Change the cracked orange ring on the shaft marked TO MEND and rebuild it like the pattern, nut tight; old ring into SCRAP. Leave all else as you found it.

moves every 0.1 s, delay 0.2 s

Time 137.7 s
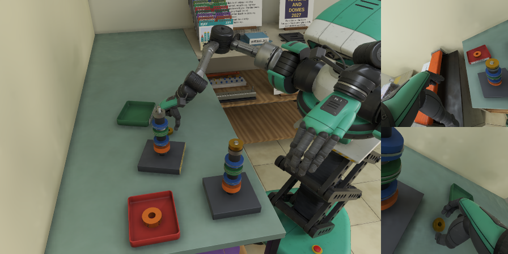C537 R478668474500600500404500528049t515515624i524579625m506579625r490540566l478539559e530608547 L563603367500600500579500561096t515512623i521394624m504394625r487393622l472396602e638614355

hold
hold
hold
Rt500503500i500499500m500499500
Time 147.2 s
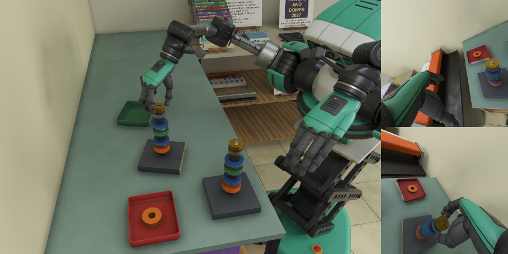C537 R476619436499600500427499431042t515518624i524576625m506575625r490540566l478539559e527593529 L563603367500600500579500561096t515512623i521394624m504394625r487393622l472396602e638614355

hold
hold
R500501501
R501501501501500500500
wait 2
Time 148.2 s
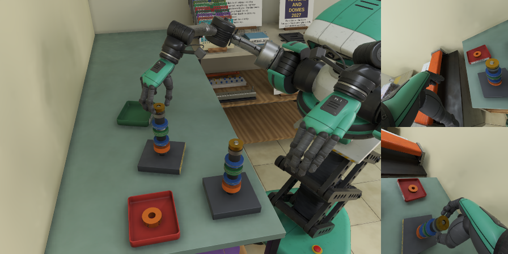C537 R476620437500600500427500431042t515518624i524576625m506575625r490540566l478539559e528593530 L563603367500600500579500561096t515512623i521394624m504394625r487393622l472396602e638614355

R473500515i499494500m500495500
R481500493i499492499
R503500469i500497499
R525499466i500501500
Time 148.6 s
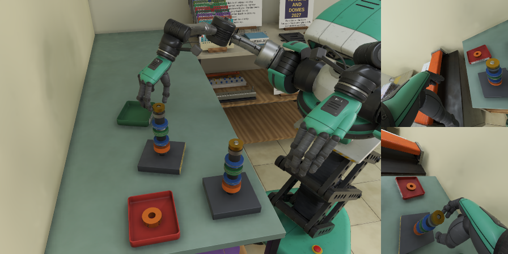C537 R472620442501600499428500431043t515518624i524577626m506576625r490540566l478539559e527594532 L563603367500600500579500561096t515512623i521394624m504394625r487393622l472396602e638614355

R537499479
R522499507t505506500
R497500533t501502500e505505527
R474501535
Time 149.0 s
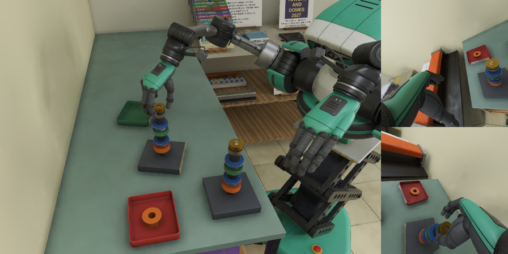C537 R480620431501600499428500431043t514517624i524575625m506575625r490540566l478539559e527591526 L563603367500600500579500561096t515512623i521394624m504394625r487393622l472396602e638614355

R464502522
R479501495i499494499m499495499
R503499469m500499499
R526499466i500499500
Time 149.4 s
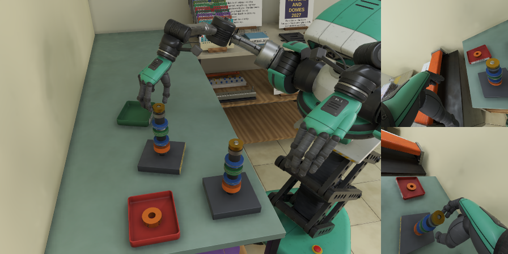C537 R472620441501600499428500431043t515518624i524578626m506576626r490540566l478539559e527594532 L563603367500600500579500561096t515512623i521394624m504394625r487393622l472396602e638614355

R537499479m500501500
R522499508t505506500
R497500533e505504526
R474501535t500501500
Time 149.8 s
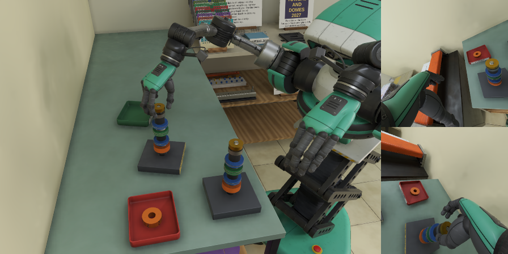C537 R480620431501600499428500431043t514517624i524575625m506575625r490540566l478539559e527591526 L563603367500600500579500561096t515512623i521394624m504394625r487393622l472396602e638614355

R463502522m499492499
R478501495m500495499
R503499470t500499500m500499500
R526499466
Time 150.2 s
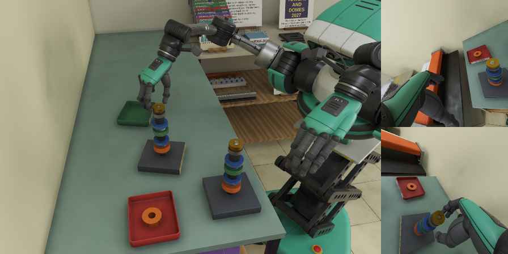C537 R471620441501600499427500431042t515519624i524576625m506576625r490540566l478539559e527593529 L563603367500600500579500561096t515512623i521394624m504394625r487393622l472396602e637614355

R536499479
R521499507t505506500
R497500533t501502500e505504527
R475500535
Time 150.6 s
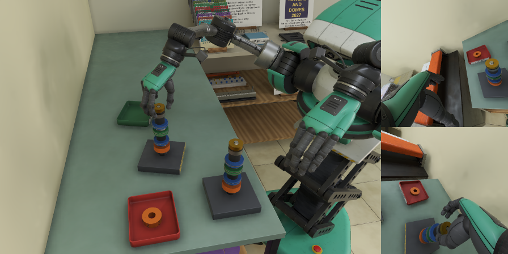C537 R480620431500600499428500431044t514516624i524575625m506575625r490540566l478539559e527591526 L563603367500600500579500561096t515512623i521394624m504394625r487393622l472396602e637614355

R464501523
R479501495m499495499
R502500469m500499500
R525500466
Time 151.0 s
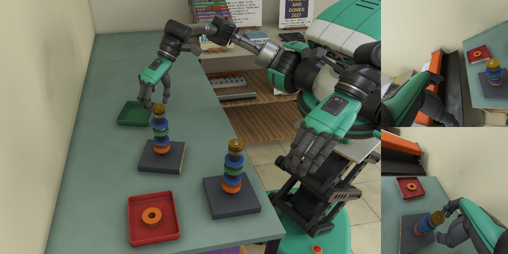C537 R472620441501600499428500431043t515518624i524577626m506576625r490540566l478539559e528593532 L563603367500600500579500561096t515512623i521394624m504394625r487393622l472396602e638614355

R537499480
R522499507t505507500
R497500532t501502500
R474500535
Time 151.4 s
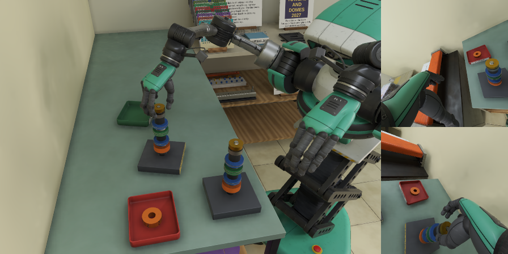C537 R481620431500600500428500431043t514517624i524575625m506575625r490540566l478539559e528592528 L563603366500600500579500561096t515512623i521394624m504394625r487393622l472396602e638614355

R463501523e499502500
R478501495m499495499
R503499469m500499500
R526499466
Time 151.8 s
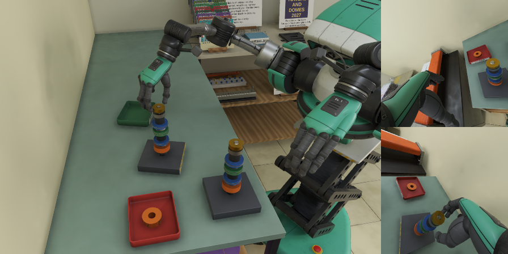C537 R472620441501600499428500431043t515519624i524577626m506576626r490540566l478539559e528594532 L563603367500600500579500561096t515512623i521394624m504394625r487393622l472396602e638614355

R537499480
R522499508t506506500
R497500533t502502500
R474501535500500500500
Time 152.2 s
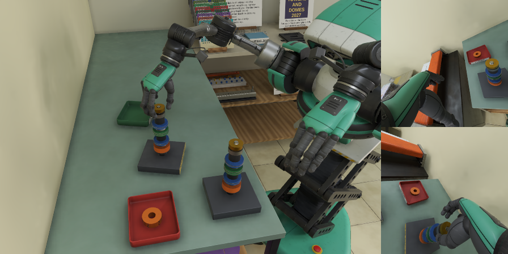C537 R480620431500600499428500431043t514517624i524575625m506575626r490540566l478539559e527591526 L563603367500600500579500561096t515512623i521394624m504394625r487393622l472396602e638614355

R463502522t499500500m498492498
R478501495e497495483
R501499472m500499500
R514498480
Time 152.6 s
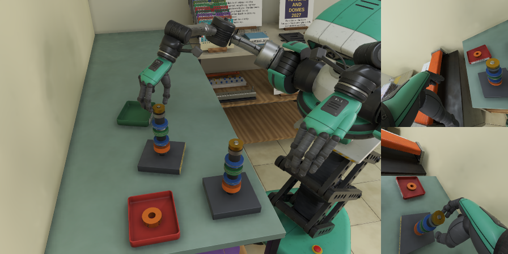C537 R470621441501600499427500431042t515518624i524576625m506575625r490540566l478539559e527593529 L563603367500600500579500561096t515512623i521394624m504394625r487393622l472396602e638614355

R516500499t502501500
R510500506t505504500
hold
hold
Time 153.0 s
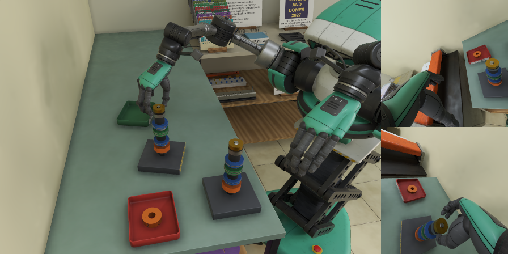C537 R476621436500600500428500431043t514517624i524575625m506575625r490540566l478539559e527592529 L563603367500600500579500561096t515512623i521394624m504394625r487393622l472396602e638614355

R500499500
hold
hold
R500499501
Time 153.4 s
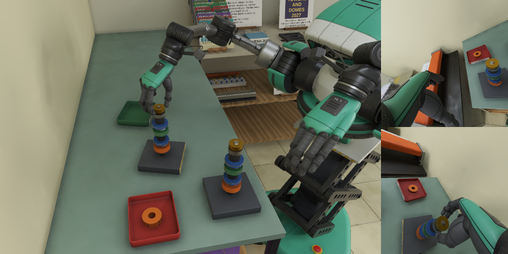C537 R476621436500600500428500431042t515518624i524575625m506575625r490540566l478539559e527592529 L563603367500600500579500561096t515512623i521394624m504394625r487393622l472396602e638614355

R500498501
hold
R501499500
hold
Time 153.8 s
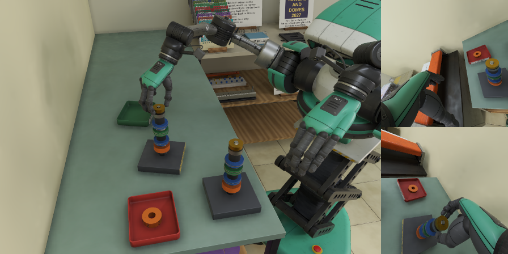C537 R476620436500600500428500431042t515518624i524575625m506575625r490540566l478539559e527592529 L563603367500600500579500561096t515512623i521394624m504394625r487393622l472396602e638614355

hold
R507500506
R510500513
R491499516
R473500514
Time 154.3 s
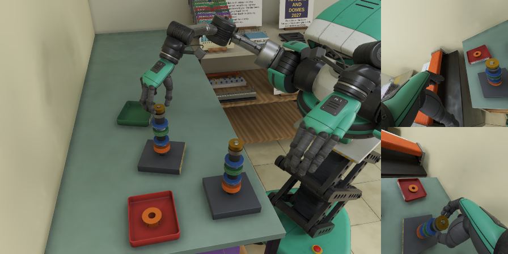C537 R477620438500600499427499431045t515518624i524578626m507578626r490540566l478539559e528593532 L563603366500600500579500561096t515512623i521394624m504394625r487393622l472396602e638614355

R481500493i499492499m500497499
R503500469i500498500
R525500466m500501500e501490484
R537499479m500501500e504492500
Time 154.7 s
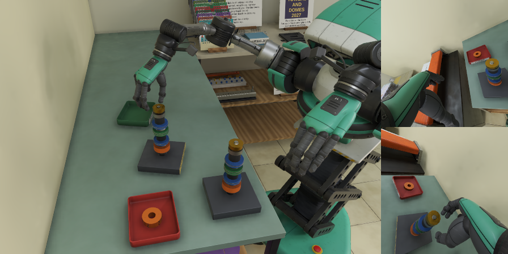C537 R471620440501600499427500431042t515518624i524575625m506575625r490540566l478539559e527593529 L563603367500600500579500561096t515512623i521394624m504394625r487393622l472396602e638614355

R522500507t505506500e505499517
R498500532t501502500
R474500535
R463501523t499500500m498492499
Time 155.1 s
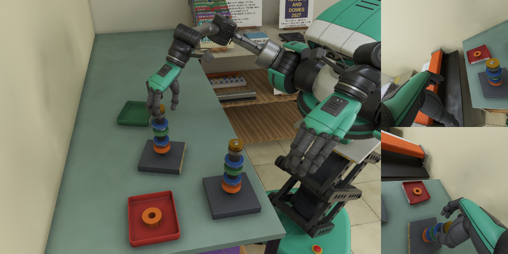C537 R481620433500600500428500431042t515518624i524575625m507576625r490540566l478539559e528591528 L564603366500600500579500561096t515512623i521394624m504394625r487393622l472396602e638614355

R478501495
R503500469m500499500
R526499466
R537499480t503502500e504491500
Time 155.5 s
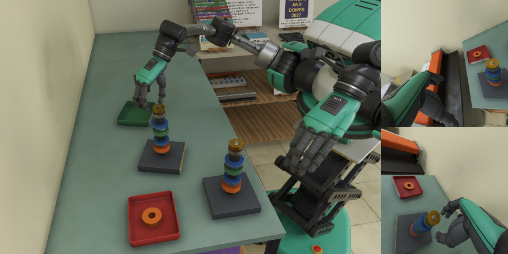C537 R470621440501600499428500431042t515519624i524575626m506575625r490540566l478539559e527593529 L563603367500600500579500561096t515512623i521394624m504394625r487393622l472396602e637614355

R522499508t506506500
R497500532t502502500
R474501535
R463502523t499500500m498492499
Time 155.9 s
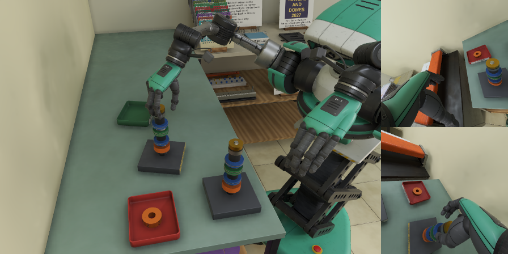C537 R481620434500600499428499431043t515518624i524575626m507578626r490540566l478539559e528592531 L564603366500600500579500561096t515512623i521394624m504394625r487393622l472396602e638614355

R478501495m499494499
R503499469m500499500
R526499466e501488483
R537499480t503502500e504491500
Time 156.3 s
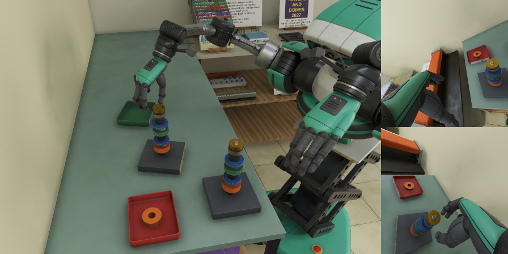C537 R471621438501600499428500431041t515518624i524575626m506575625r490540566l478539559e527592527 L563603367500600500579500561096t515512623i521394624m504394625r487393622l472396602e637614355

R522499508t506506500
R497501533t502502500
R473501535
R463501523t499500500
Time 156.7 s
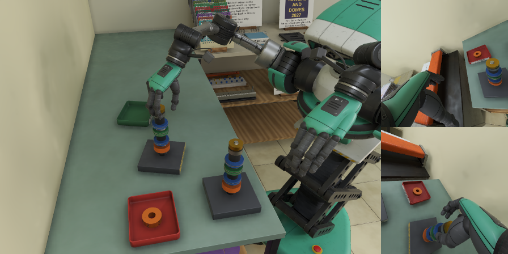C537 R482620433500600500428500431042t515518624i524575626m506575625r490540566l478539559e528591528 L564603366500600500579500561096t515512623i521394624m504394625r487393622l472396602e638614355

R478501495m499494499
R503499469m500499500
R526499466e501489483
R537499479t503502500e504491499
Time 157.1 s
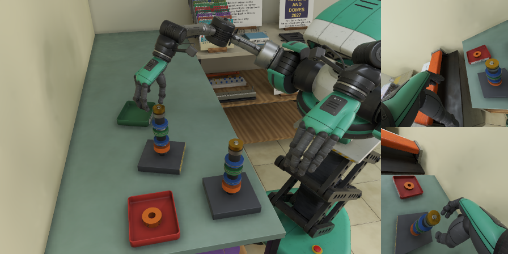C537 R471621438501600499428500431041t515518624i524575626m506575625r490540566l478539559e527592527 L563603367500600500579500561096t515512623i521394624m504394625r487393622l472396602e638614355

R522499508t505506500e504499516
R497499533t502502500e504507527
R474501535e501508517
R463502522m498492498
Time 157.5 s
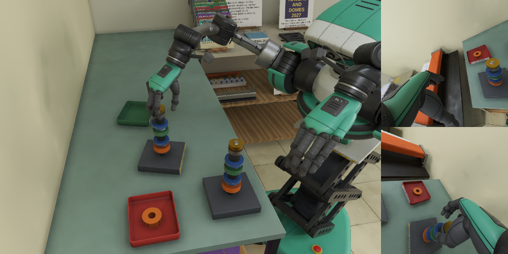C537 R481620434500600500428499431043t515518624i524575626m507578626r490540566l478539559e528591531 L564603366500600500579500561096t515512623i521394624m504394625r487393622l472396602e638614355

R478501495t499500500m499494498
R501499472m500499500
R514499479
R516499499t502501500
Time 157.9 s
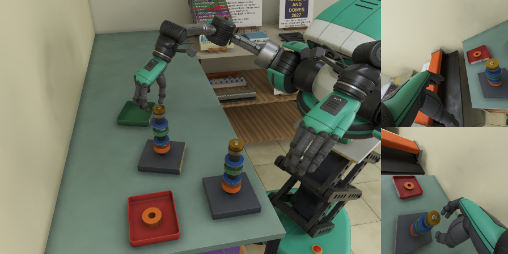C537 R471621440501600499428500431041t515519624i524575626m506575625r490540566l478539559e527592530 L563603367500600500579500561096t515512623i521394624m504394625r487393622l472396602e638614355

R510500507t506505500
R503500505
Rt501501500
hold
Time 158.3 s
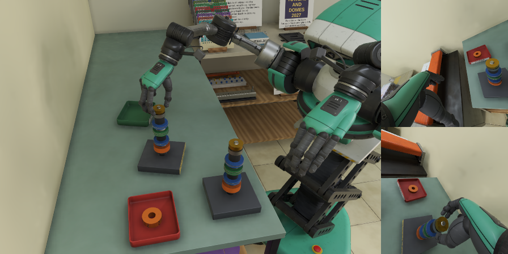C537 R476621436500600499428500431042t515518624i524575626m507575626r490540566l478539559e528592529 L563603367500600500579500561096t515512623i521394624m504394625r487393622l472396602e638614355

hold
hold
Rt500503500i500498500m500498500
R500499500t500510498i499495499m500495498r500500498l501500499
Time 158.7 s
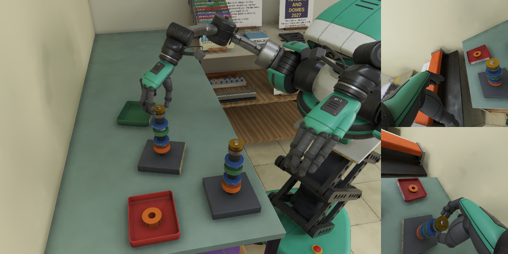C537 R476621436500600500428500431041t516519624i524575626m507575626r490540566l478539559e528592529 L563603367500600500579500561096t515512623i521394624m504394625r487393622l472396602e638614355

Rt500501500i500499500m500499500r499500500l501500500
R500499500t501514497i499492499m499493498r500500499l501500499
Rt502523493i499487497m499489496r500500497l500500497
Rt501517496i499491498m500492498
Rt501517495i499491498m500492498r500500497
